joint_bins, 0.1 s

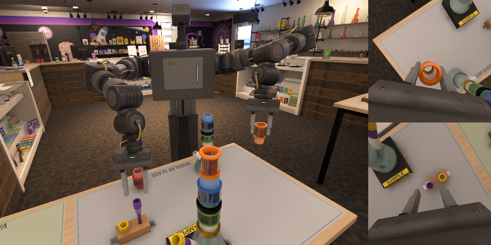R joints 92 16 -104 61 -64 -5 -51, 725 -186 151, 35 4 -93, 11 -99 0, 48. L joints 115 42 -114 113 -63 -1 -42, 563 260 249, 33 -13 -93, -38 -93 -1, 45. Torso joints 762. Base. Camera 1200 -55 561, -92 4 -38, 6 100 -3

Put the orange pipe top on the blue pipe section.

128 128 128 128 128 128 128 110 134 125 130 140 128 131 133 81 128 128 128 128
